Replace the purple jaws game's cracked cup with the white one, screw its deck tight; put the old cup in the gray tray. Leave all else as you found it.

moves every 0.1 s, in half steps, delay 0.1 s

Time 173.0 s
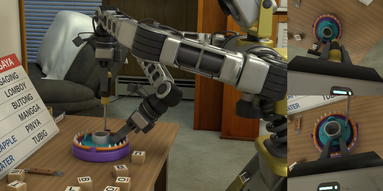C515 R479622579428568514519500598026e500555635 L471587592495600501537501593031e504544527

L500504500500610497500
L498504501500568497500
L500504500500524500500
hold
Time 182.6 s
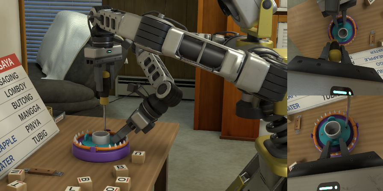C515 R479622579428568514519500598026e500556635 L471587592502600497414500450031e506538532

L500504500499608498500e498506501
L500504500500610500500
L500504500500610500500
L500504500500608497500e498508491
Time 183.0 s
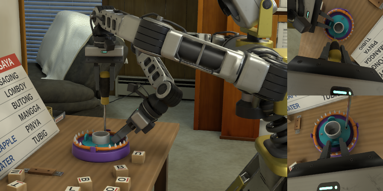C515 R479622579428568514519500598026e500556635 L471587592499600496402499518031e505540531

L499504498500608497500
L500504500499610498500
L500504500500610500500e495510491
L500504500500610500500
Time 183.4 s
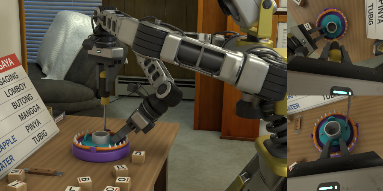C515 R479622579428568514519500598026e500556635 L470587592496600498453500588031e505541529

L500504500499612498500
L500504500499610498500e496508495
L500504500499576498500
L502504499500532500500
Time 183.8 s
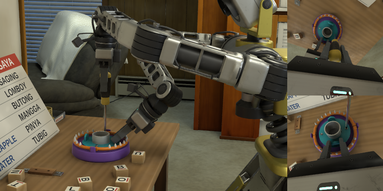C515 R479622579428568514519500598026e500556635 L470587592496600500511500599031e504542528

R500502500 L502504499500510500500
L500504500
hold
L500502500499492498500
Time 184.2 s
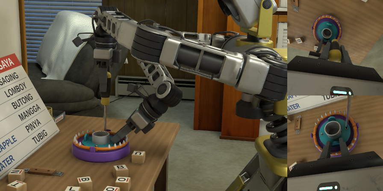C515 R479622579428568514519500598026e500556635 L470587592496600501513500599031e504543527

R500502500502500499519 L500500500499478498500
L501492494504464499500
L501480486510452497500
L500472474518432493500e501488455
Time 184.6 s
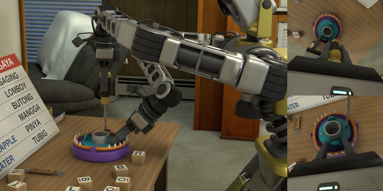C515 R479622579428568514519500598045e500556635 L471584590497600505481495598031e504542525

R502498499 L497474468524412491500e505488437
R515484496 L498476466524402485500e506494432
R533466493 L499478467525398480500e506502435
R544442497502490496500 L500480472525398474500e509504438
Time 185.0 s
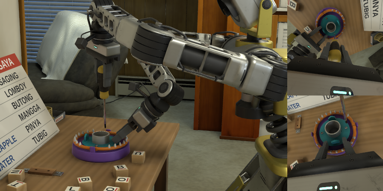C515 R482618578428568514519500598045e500554634 L470580584499598520425486564031e505541511

R545422501504474489500 L501484473525400471500e511506439
R533412512505458481500 L499486477523402468500e514506444
R517412520506444476513 L499486480523404462500e515504449
R508412525508436478500 L499486483522404458500
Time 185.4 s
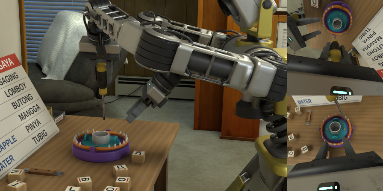C515 R490600580436577496489496599059e505541650 L470576578500592538400503493031e508542498

R506412523505434481500 L497488484521406454500
R506412523501432486500 L497490487522410448500
R506412523498432488500 L495488488522412445500e516504463
R495418519495432494500 L495488488521414441500e518502465
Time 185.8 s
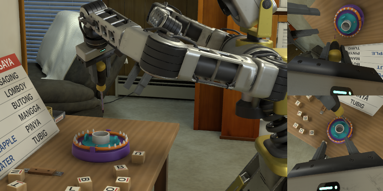C515 R491581586455584469441498581058e518538675 L469574575502584554436542436031e511544490

R479424512493430498500 L495490488520418439500e516504469
R457438504490430500500 L492494491518434446500e512504477
R438450497487432503500 L495494494512452459500e510506481
R428456495484434506500 L497496497506472476500e505502491
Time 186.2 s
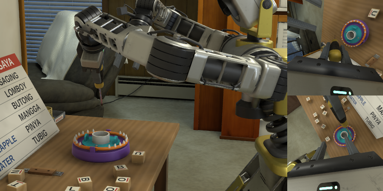C515 R482566587477580445409503541058e521545681 L468572573504575566495566425031e514544484

R426458492481434508500 L499498498
R435466494482446510500
R452476495486462509500 L500500500500500500500
R475486498491478505500
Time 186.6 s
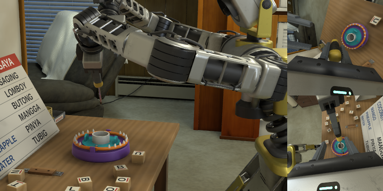C515 R469558586499571430400500502058e513550673 L468572573503575566501566425031e514544484

L500500500
R497500500
hold
hold
R501510489
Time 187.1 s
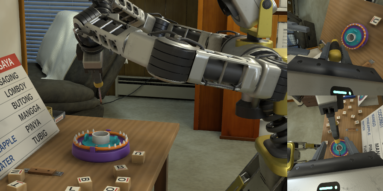C515 R467558586501570429400500498058e512550672 L468572573503575566501566425031e514544484

R501524476
R501538463501500502500
R500544456
R501542457
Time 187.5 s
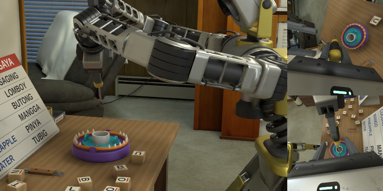C515 R468564580500571429400499498058e510553669 L468572573503575566501566425031e514544484

R500536466
R501528473
R501522479
R500512487
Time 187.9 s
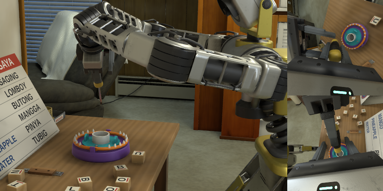C515 R468571572501571429400499498058e508556666 L468572573503575566501566425031e514544484

hold
hold
R500500500500500500460
R500500500500500500460
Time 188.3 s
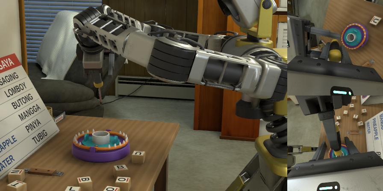C515 R468572571500571429400499498042e508556666 L468572573503575566501566425031e514544484

R500500500500500500460
R502500499500500500490
R502500499500500500490
R502500499500500500490
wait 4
L498500501500498500521
hold
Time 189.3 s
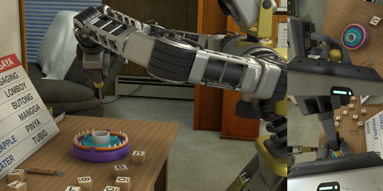C515 R467572571500571429400498499033e508556666 L468572573504575566501566425031e514544484

hold
L500500500
L501494494
L500480482
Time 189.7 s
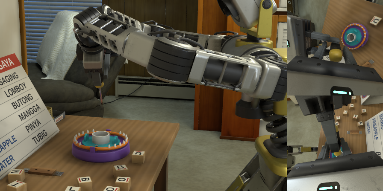C515 R468572571500571429400499499033e508556666 L468571573503575566501566425052e514544484

L499462467
L497446453
L497438440
L498442429501500502500
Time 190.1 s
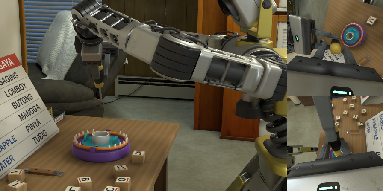C515 R468572571500571429400499499033e508556666 L467562565503575566501566425052e517541480

R497504503503500500500 L502452423500500503500
R488516507510504500500 L503460419500498503500e533486468
R477528513518508500500 L503468425500496503500
R468540518527510501500 L504478442
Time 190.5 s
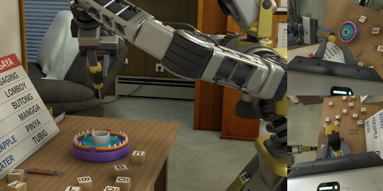C515 R465576573498576435400499501033e507555664 L468551546500574567501567426052e524539473

R463548521533512502500 L502488465
R459550523533514502500 L500494484
R461548525534514503500
R461548525534514503500
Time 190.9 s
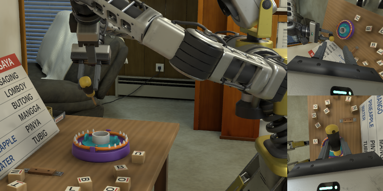C515 R457587578492589456401496510033e505552658 L468549541500575567501567425052e525539472

R459548523532514504500e490480459
R461548525534514506500e490482456
R461546525534516506500e489492452
R461546525532516504500
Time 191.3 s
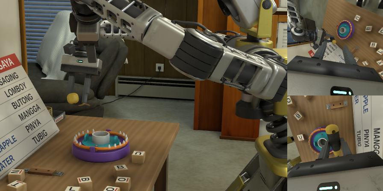C515 R449596582486596478402490518033e503549648 L468550541500575567501567425052e525539472

R461552525531514506500 L500500500501500502500
R459564523529514507500
R464576519525510505500
R471590511514504504500
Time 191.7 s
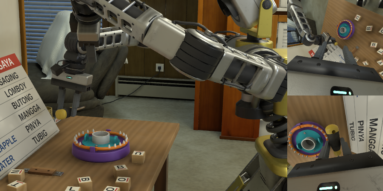C515 R439611588481598504405481526033e501553637 L468550541499574567501567426052e525539472

R479590507504502502500
R485574504
R490552503
R496536501
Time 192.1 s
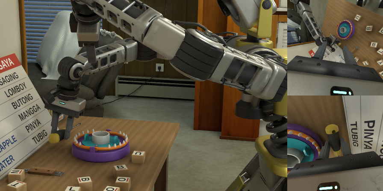C515 R435628589481598506406480526033e500562633 L468550541499574567501567426052e525539472

R496522501
R497510500
R500502500
hold
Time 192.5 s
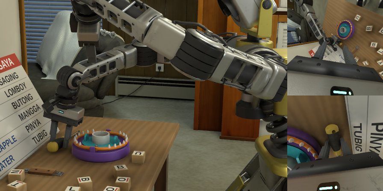C515 R435630589480598506406480526033e500564632 L468550541499574567501567426052e525539472

hold
R500502500500500500511
hold
hold
hold
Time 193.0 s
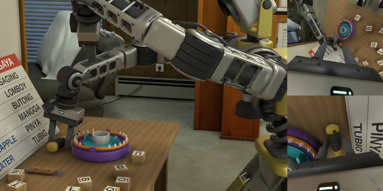C515 R435631589480598506406480526044e500564632 L468550541499574567501567426052e525540472

R503490500 L500500500
R506466498
R510438497
R517412496
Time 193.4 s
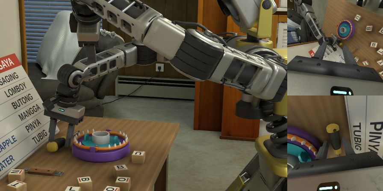C515 R436626589480598506406479526044e500560634 L468550541499574567501567426052e525540472

R527400495
R541402497
R551418496
R550442500
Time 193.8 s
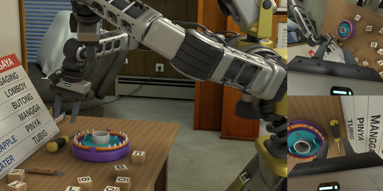C515 R445603588480598506406479526044e502548641 L468550541499574567501567426052e525540472

R537464501
R518486500
R504498499
hold
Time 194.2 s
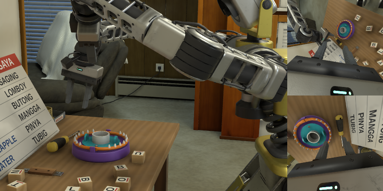C515 R450598588480598506406479526044e503545644 L468550541499574567501567426052e525540472

hold
hold
hold
hold
